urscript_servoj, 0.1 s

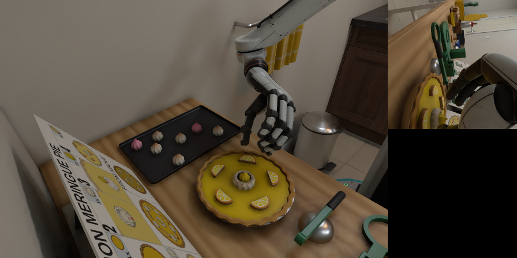R joints 59 39 92 -87 -102 26, 545 -352 954, 74 8 -67, 7 98 19, 47, tips 21 32 176, 30 101 178, 6 101 178, -18 102 173, -40 104 155. Torso joints 517. Camera 991 -122 1370, -56 -57 -60, -68 73 -6
servoj([1.0354, 0.6743, 1.6089, -1.5134, -1.7786, 0.4623])
rq_move(167)
set_thumb([0.021, 0.032, 0.176])
set_index([0.030, 0.101, 0.178])
set_middle([0.006, 0.101, 0.178])
set_ring([-0.018, 0.102, 0.173])
set_little([-0.040, 0.104, 0.155])
set_torso([0.517])

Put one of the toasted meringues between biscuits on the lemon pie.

servoj([1.0778, 0.5739, 1.7772, -1.4698, -1.5584, 0.3620])
set_thumb([0.022, 0.032, 0.176])
